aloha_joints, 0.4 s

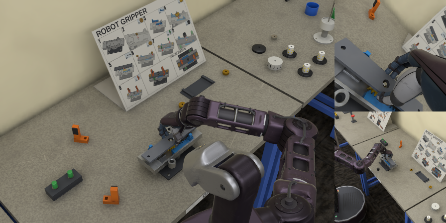R joints 72 45 -74 103 57 -66 36, 554 -120 81, 0 -2 -100, 92 39 -1, 34, tips 13 15 105, 20 62 105, 5 62 106, -8 35 47, -18 36 43. Torso joints 645. Base. Camera -245 235 1046, 66 -28 -70, -39 -92 0
[1.261, 0.792, -1.297, 1.800, 0.989, -1.145, 0.627, 0.42, 0.013, 0.015, 0.105, 0.020, 0.062, 0.105, 0.005, 0.062, 0.106, -0.008, 0.035, 0.047, -0.018, 0.036, 0.043, 0.645, 0.000, 0.000, 0.000]

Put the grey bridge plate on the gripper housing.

[1.252, 0.793, -1.299, 1.803, 0.979, -1.139, 0.631, 0.24, 0.014, 0.026, 0.103, 0.019, 0.056, 0.104, 0.005, 0.057, 0.104, -0.008, 0.036, 0.046, -0.018, 0.036, 0.043, 0.645, 0.000, 0.000, 0.000]
